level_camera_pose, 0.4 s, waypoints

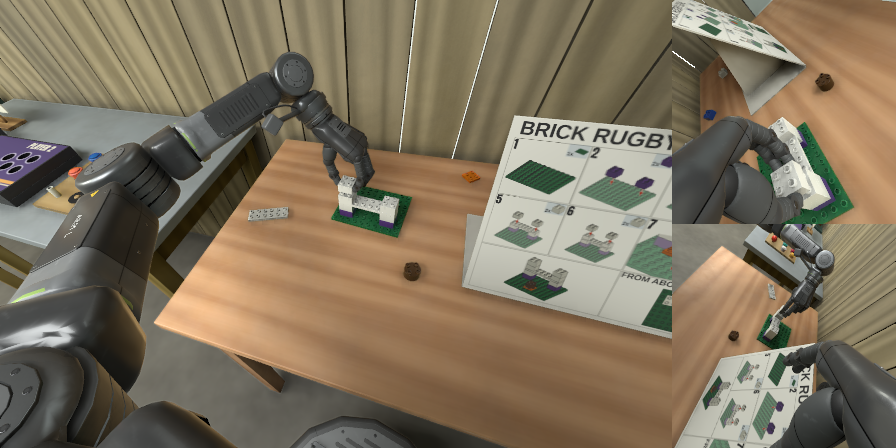R 398 167 238, 0 100 0, -88 0 47, 96, tips 15 -12 123, 24 106 124, 6 106 125, -10 40 66, -21 39 60. L -7 402 457, 0 100 0, -92 0 40, 26, tips 15 -27 124, 23 -68 125, 6 -68 125, -10 -43 56, -22 -42 51. Base. Camera 502, -6 76 65, 100 8 0
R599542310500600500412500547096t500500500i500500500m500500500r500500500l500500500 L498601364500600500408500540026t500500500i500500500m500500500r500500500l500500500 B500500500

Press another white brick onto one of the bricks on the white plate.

Rt500501500m500499500r500500499l499500499 L498602364500600498408501540011t502478493i499512497m499510496
